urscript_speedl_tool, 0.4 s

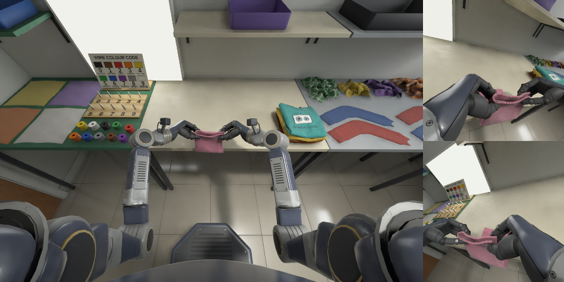R 39 536 404, -82 57 -3, 0 6 100, 2, tips 14 37 124, 20 54 125, 4 54 125, -12 48 122, -28 50 110. L -57 536 406, 82 57 -4, -1 -6 -100, 1, tips 14 -39 124, 22 -55 125, 4 -56 125, -12 -51 122, -27 -53 109. Base. Head 0 55. Camera 1406, 0 82 57, 100 0 0

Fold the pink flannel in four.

speedl(in_tool([-0.016, 0.055, 0.014, 0.30, 0.00, 0.43]), a=5) # right
rq_move(255) # right
set_thumb([0.000, 0.000, 0.000]) # right
set_index([0.000, 0.000, 0.000]) # right
set_middle([0.000, 0.000, 0.000]) # right
set_ring([0.000, 0.000, 0.000]) # right
set_little([0.000, 0.000, 0.000]) # right
speedl(in_tool([-0.019, -0.056, 0.010, -0.31, 0.02, -0.44]), a=5) # left
rq_move(255) # left
set_thumb([0.000, 0.000, 0.000]) # left
set_index([0.000, 0.000, 0.000]) # left
set_middle([0.000, 0.000, 0.000]) # left
set_ring([0.000, 0.000, 0.000]) # left
set_little([0.000, 0.000, 0.000]) # left
set_base([0.000, 0.000, 0.000])
set_head([0.00, 0.00])
